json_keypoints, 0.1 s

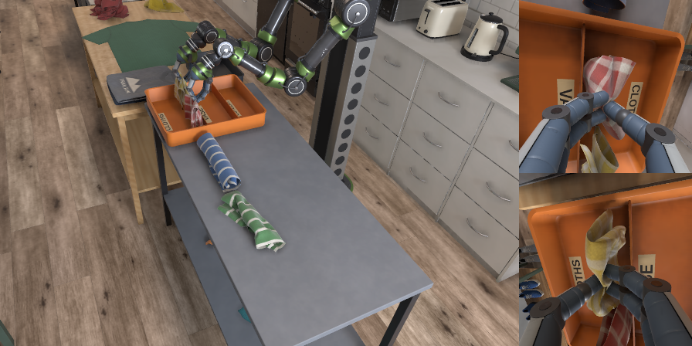R 695 -101 150, 24 0 -97, -97 2 -24, 0, tips 0 -10 145, 12 6 147, -12 6 148. L 692 71 151, 25 1 -97, 97 1 25, 0, tips 0 6 145, 12 -5 147, -12 -5 147. Base. Camera 1170 1555 1083, -36 -66 -65, -90 43 5
{"right": {"points": [666.2, -100.5, 266.4, 704.8, -101.1, 152.3, 685.4, -100.6, 147.5], "thumb": [0.0, -10.4, 144.8], "index": [11.5, 5.8, 146.8], "middle": [-11.5, 5.5, 147.6]}, "left": {"points": [662.2, 70.4, 266.9, 701.5, 71.5, 153.1, 682.1, 71.3, 148.2], "thumb": [0.0, 6.4, 145.3], "index": [11.5, -4.7, 147.4], "middle": [-11.5, -5.1, 146.8]}, "base": [0.0, 0.0, 0.000]}

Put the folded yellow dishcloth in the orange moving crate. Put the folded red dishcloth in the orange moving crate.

{"right": {"points": [665.3, -100.5, 263.5, 703.9, -101.2, 149.5, 684.5, -100.7, 144.7], "thumb": [0.0, 11.0, 133.7], "index": [11.5, -11.7, 137.6], "middle": [-11.5, -13.6, 137.2]}, "left": {"points": [663.3, 72.4, 263.4, 701.5, 72.2, 149.2, 682.1, 72.1, 144.4], "thumb": [0.0, -16.1, 133.0], "index": [11.5, 12.8, 138.2], "middle": [-11.5, 12.1, 137.7]}, "base": [0.0, 0.1, 0.000]}
